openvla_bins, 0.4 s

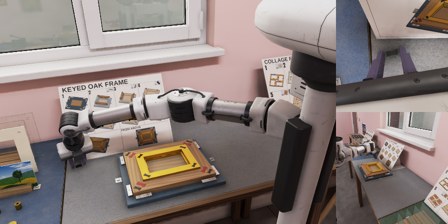R -338 191 998, -14 68 72, 88 -25 40, 32. Base. Camera 613, -5 -90 -44

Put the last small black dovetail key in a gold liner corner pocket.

128 128 128 128 128 128 0 128 128 128
